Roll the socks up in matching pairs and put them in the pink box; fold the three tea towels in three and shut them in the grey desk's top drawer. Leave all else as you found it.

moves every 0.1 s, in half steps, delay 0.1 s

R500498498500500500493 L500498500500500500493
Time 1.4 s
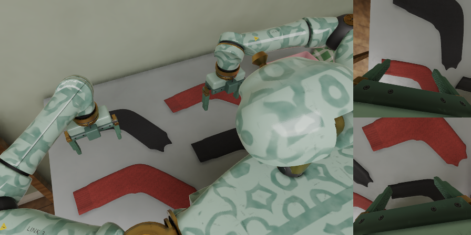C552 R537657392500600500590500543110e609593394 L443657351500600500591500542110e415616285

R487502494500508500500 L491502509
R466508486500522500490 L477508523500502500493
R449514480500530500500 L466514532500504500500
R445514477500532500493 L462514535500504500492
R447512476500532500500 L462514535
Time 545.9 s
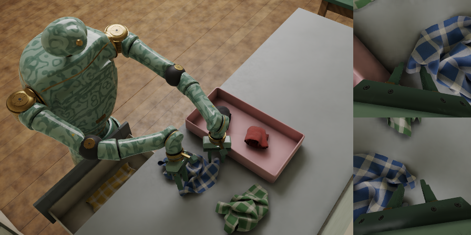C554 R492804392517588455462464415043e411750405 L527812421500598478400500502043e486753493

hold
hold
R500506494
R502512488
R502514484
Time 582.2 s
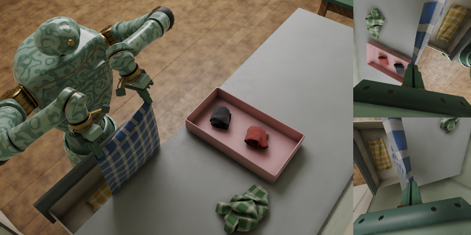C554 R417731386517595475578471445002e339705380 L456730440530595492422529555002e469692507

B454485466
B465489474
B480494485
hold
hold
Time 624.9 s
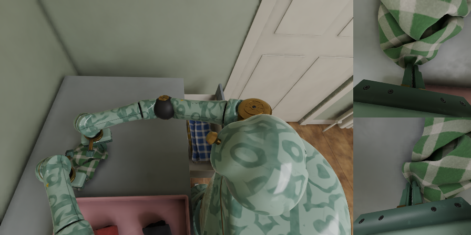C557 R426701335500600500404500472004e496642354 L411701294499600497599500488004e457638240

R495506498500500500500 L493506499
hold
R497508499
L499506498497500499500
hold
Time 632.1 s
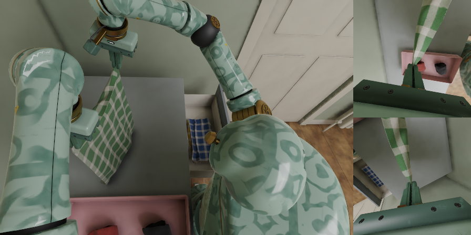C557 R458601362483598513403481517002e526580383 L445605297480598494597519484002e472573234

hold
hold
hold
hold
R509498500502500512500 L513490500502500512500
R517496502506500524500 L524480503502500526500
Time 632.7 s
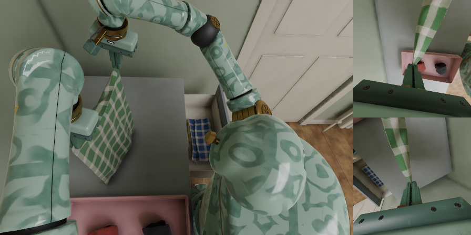C557 R458601362482597513403480517002e527581384 L445605297479598494597519484002e472573233

R522494504507500530500 L533472503504500534500
R522492504507500530500 L533472503503500532500
R522486502506500524500 L530472500501500524500
R526474502504500516500 L528470501502500517500
R530466500503500514500 L530466502501500515500
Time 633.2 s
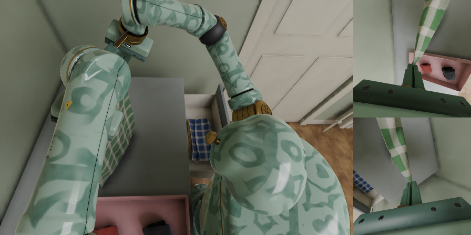C557 R463599363461590518411458515002e534585392 L451599298457590496589542485002e476567230

R532466501503500514500 L532466501501498515500
R532466501503500514500 L532466501500498513500
R528470501504502512500 L528470501500500513500
R518480500502500508500 L518480500
R506492499502500504500
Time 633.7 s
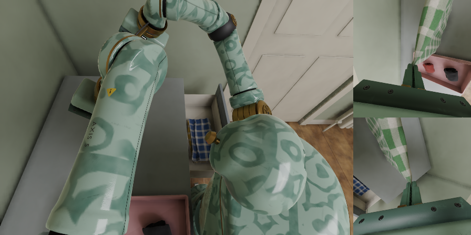C557 R470591363450584521417447514002e542583395 L459591299446584497583553486002e484561230

R500498500
hold
hold
B496499501
B486495502
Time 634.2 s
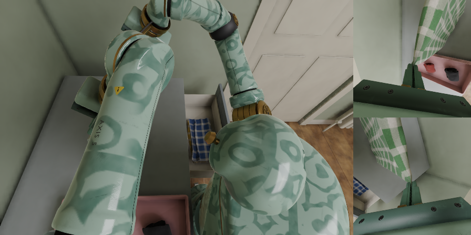C557 R471590363449583522417445514002e543583395 L460590298445583497583554486002e485560230

L504498500 B474490504
B462486506
B453483508
L504498498501498502500 B447481509
B445480510
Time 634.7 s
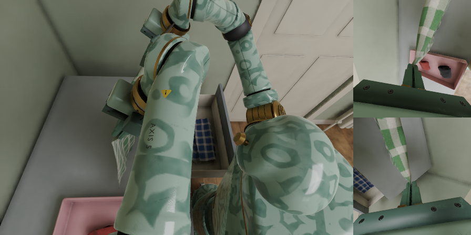C557 R488590362448583521417445512002e562583395 L478590297445583496583554487002e508560228

B446480510
B450482509
B458485507
B468489505
L497500499 B481493503
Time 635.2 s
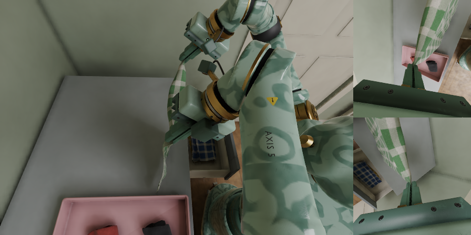C557 R511590360447583519417445510002e580583396 L503590295445583494583555491002e530560227

B492496501
B497495501
B497491502
B495485503
B493479504
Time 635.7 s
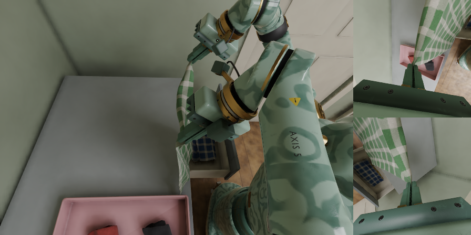C557 R515590361448583519417446509002e585583397 L508590296445583494583554491002e537560229

B491474506
B490469508
B488464508
B486460509
B485457510
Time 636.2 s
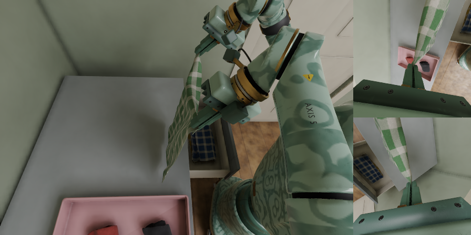C557 R522590373447583518416445507002e593583412 L517590307445583492584555493002e549560243

B484454511
B484452511
B483450511
B482449511
B482449511
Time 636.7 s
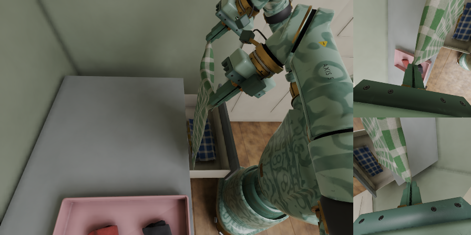C557 R533590391446583515416445504002e601583433 L530590325445583490584555497002e565560262

B483450511
B484452511
B484454511
B485456510
B486459509
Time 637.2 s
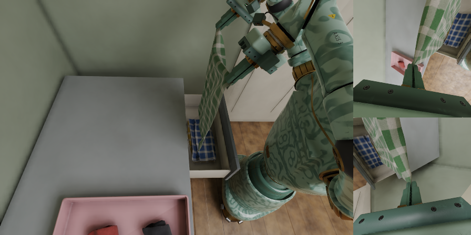C557 R543590409446583513416445501002e609583454 L543590343446583488584555500002e580560281

B487463508
B489468507
B490473506
B492478505
B494483504
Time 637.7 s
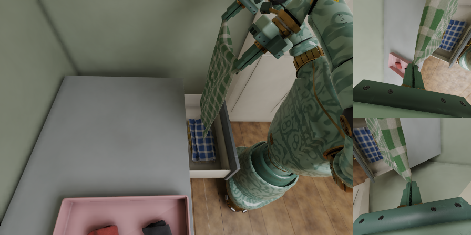C557 R550590422446583512416445498002e614583468 L551590356446583487584555502002e589560294

B497489502
hold
hold
hold
hold
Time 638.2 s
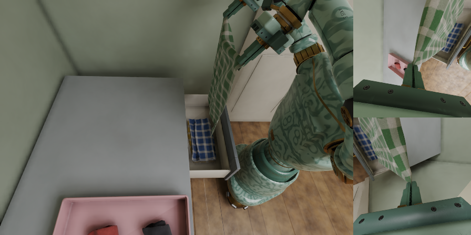C557 R551590425445583511416445498002e615583470 L552590359446583486584555502002e590560297

hold
hold
hold
hold
hold
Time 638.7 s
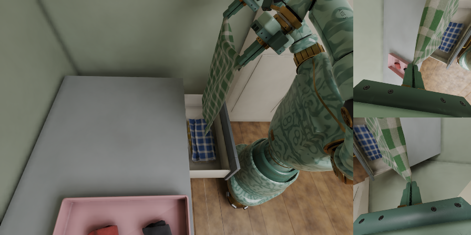C557 R551590425445583511416445498002e615583470 L552590359446583486584555503002e590560297

hold
hold
hold
hold
hold
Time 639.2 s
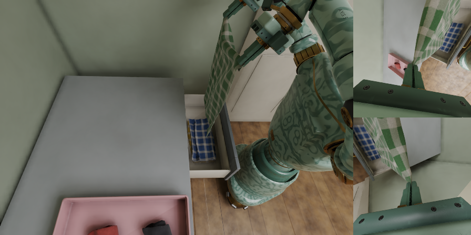C557 R551590425445583511416445498002e615583470 L552590359446583486584555502002e590560297

hold
hold
hold
hold
hold
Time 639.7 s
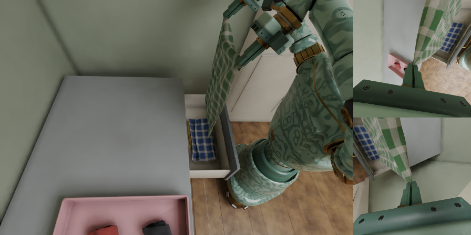C557 R551590425445583511416445498002e615583470 L552590359446583486584555502002e590560297

hold
hold
hold
hold
hold
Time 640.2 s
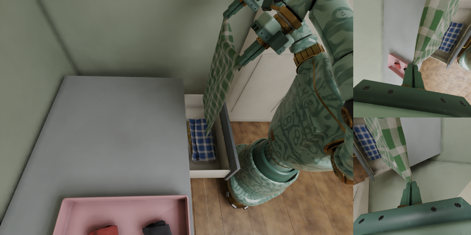C557 R551590425445583511416445498002e615583470 L552590359446583486584555502002e590560297

hold
hold
hold
hold
hold
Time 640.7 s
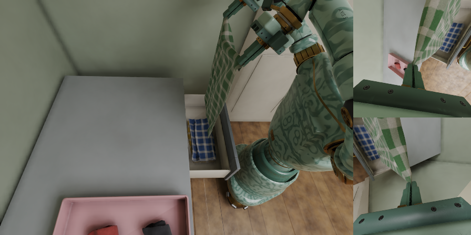C557 R551590425445583511416445498002e615583470 L552590359446583486584555502002e590560297

R505522488500500496500 L505522488500500496500
R508544477499500489500 L508546477501500488500
R509556470500500487500 L509558470501500486500
R509556470501498486500 L509556470501500486500
R513558473501498486500 L512556471500500487500
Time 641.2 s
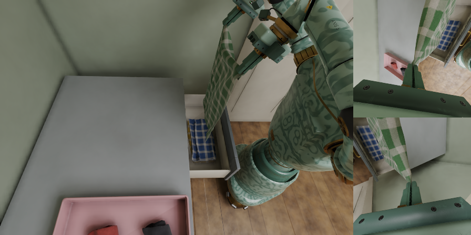C557 R552599421451587512413451498002e613584469 L554599355452587487587549503002e586563290

R513556473500500487500 L513556473500500487500
R510556472500500487500 L513556473500500487500
R510554472500500487500 L511554474500500487500
R513552482499500485500 L513552482501500484500
R515548494499500485500 L515548494501500484500
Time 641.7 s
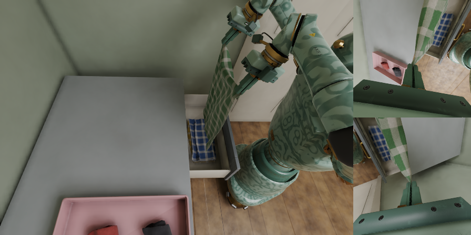C557 R555613414462592512407462498002e609586468 L556614348462592487592538502002e581569283

R517546502500500487500 L516548501500500487500
R517546502500500487500 L516546501500500487500e478526501
R518548500500500487500 L518546500501500486500e476530497
R517546498500498487500 L516546501501500486500
R516546501500498487500 L516548501500500487500
